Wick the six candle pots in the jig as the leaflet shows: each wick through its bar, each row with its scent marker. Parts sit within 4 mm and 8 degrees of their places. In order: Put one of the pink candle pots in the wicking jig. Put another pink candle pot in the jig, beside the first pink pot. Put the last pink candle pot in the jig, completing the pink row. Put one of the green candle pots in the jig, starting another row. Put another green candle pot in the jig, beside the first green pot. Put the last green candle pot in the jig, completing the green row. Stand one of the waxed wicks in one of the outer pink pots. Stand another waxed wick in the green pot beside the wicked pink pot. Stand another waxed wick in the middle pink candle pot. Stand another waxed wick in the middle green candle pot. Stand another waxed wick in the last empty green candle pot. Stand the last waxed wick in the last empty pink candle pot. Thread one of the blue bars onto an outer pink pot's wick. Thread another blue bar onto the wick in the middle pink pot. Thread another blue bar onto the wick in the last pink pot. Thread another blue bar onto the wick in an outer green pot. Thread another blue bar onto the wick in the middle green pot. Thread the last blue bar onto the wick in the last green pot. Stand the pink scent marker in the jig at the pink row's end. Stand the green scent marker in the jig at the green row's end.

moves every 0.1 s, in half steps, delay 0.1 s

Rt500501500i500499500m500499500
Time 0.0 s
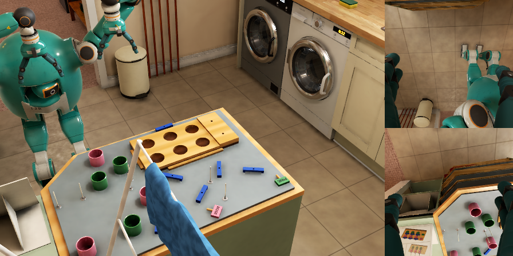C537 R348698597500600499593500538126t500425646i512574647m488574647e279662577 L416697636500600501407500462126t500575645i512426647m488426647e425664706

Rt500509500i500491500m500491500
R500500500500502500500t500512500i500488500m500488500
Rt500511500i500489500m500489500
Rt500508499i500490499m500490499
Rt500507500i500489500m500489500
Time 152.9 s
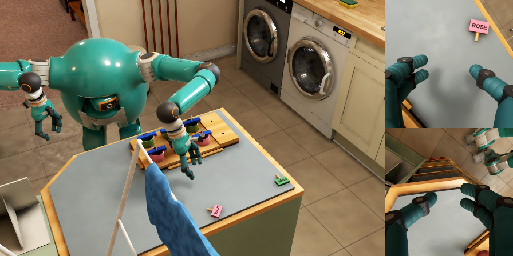C537 R359738559505600506542493591032t500475646i512524647m488523647e283684573 L496745510537592490472500404057t500538645i512464646m488463647e504696584

L562530417501526479500
L556542421504524480500
L546552435503520482500
L533558454502516487500
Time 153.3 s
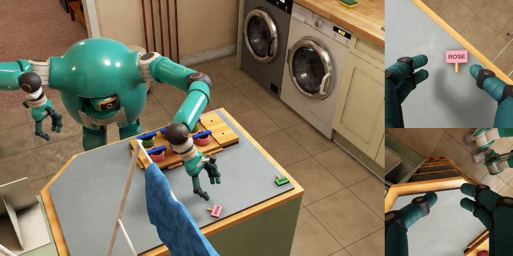C537 R359738559505600506542492591032t500475646i512524647m488523647e283684573 L509753493547587486457509410057t500538645i512464646m488463647e496702575

L517548474501512491500
L505536488500508494500
L501518496
hold
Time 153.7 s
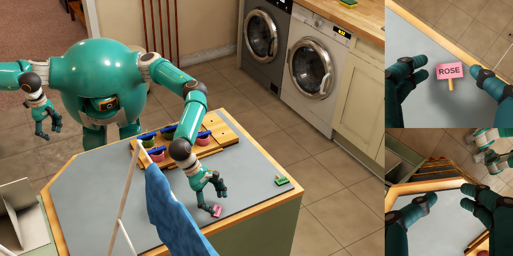C537 R359738559505600506541492591032t500475646i512524647m488523647e283684573 L511761490550585484452512413057t500538645i512464646m488463647e494707573

L499500498
hold
L500502500
L503510501
L503518503
L503524503500498500500
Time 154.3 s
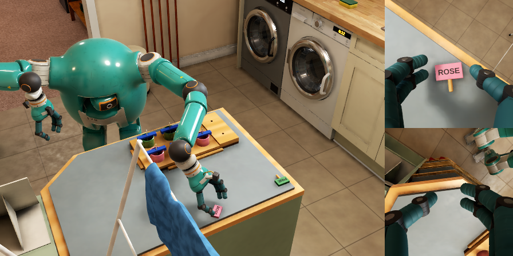C537 R359738559505600506541492591032t500475646i512524647m488523647e283684573 L512762490550585484452511413057t500538645i512464646m488463647e495708573

L503526501
L500526500
L500520500
L500514500
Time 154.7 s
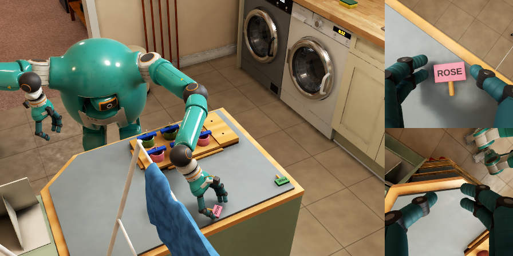C537 R359738559505600506542492591032t500475646i512524647m488523647e283684573 L512768490551585484453511412057t500538645i512464646m488463647e495710573

L500510500
L500506500
L500506500500500500500
hold
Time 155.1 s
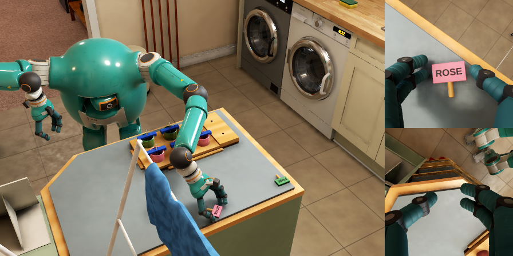C537 R359738559505600506541492591032t500475646i512524647m488523647e283684573 L512769490551585483453511412057t500537645i512464646m488463647e495711573

hold
Lt500500501m500506500
Lt500493500
Lt500494500
Lt500494500m500505500
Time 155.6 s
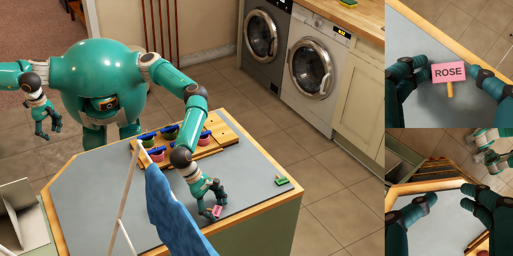C537 R358738559505600506542492591032t500475646i512524647m488523647e283684573 L512769490550585483453510412053t500536646i512464646m488468647e495711573

Lm500505500
Lm500505500
Lm500505500
Lm500505500
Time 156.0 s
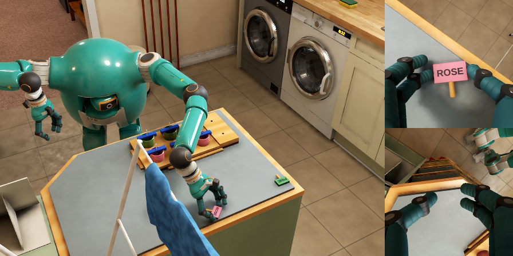C537 R358738559505600506541492591032t500475646i512524647m488523647e283684573 L512769490550585483453511412049t500534646i512464646m488473647e495711573

Lm500505500
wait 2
L499494504502498499500t500496500
L497482509501494502500t500495500m500503500
L485476526501482504500
L472480545501468504500m500504499
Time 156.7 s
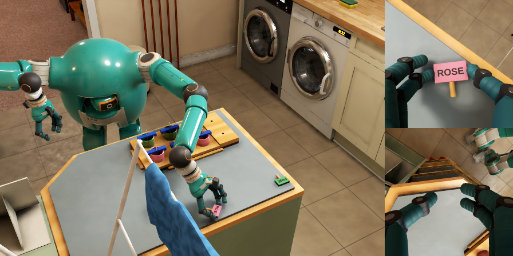C537 R359739559505600506541492591032t500475646i512524647m488523647e283684573 L511767492550585485456511411048t500533646i512464646m488472648e495709574

L463486556501458504500t500496500m500505499e501478502
L463492560501450504500e498484501
L461496563503446501500t500495500
L461498563502446499500t500495500
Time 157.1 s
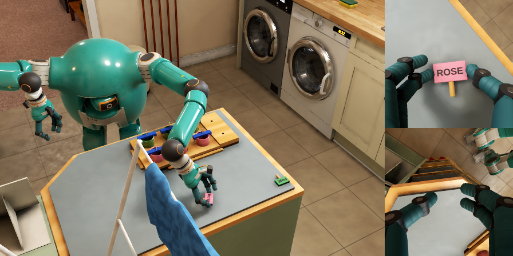C537 R359739559505600506541492591032t500475646i512524647m488523647e283684573 L504764504550586502487510401047t500532647i512464646m488472648e496706574

L464498558503452497500
L468500552503460497500
L475500540503472497500
L485500526501484497500e500490500
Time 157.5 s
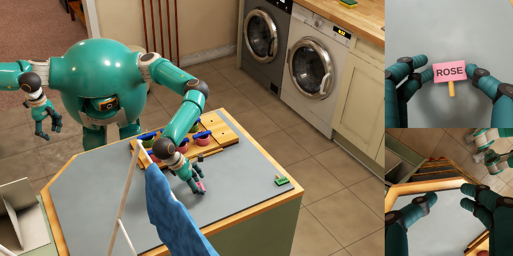C537 R359738559505600506542492591032t500475646i512524647m488523647e283684573 L496764517549585519519511402047t500532647i512464646m488472648e496706574

L492500513
hold
hold
hold
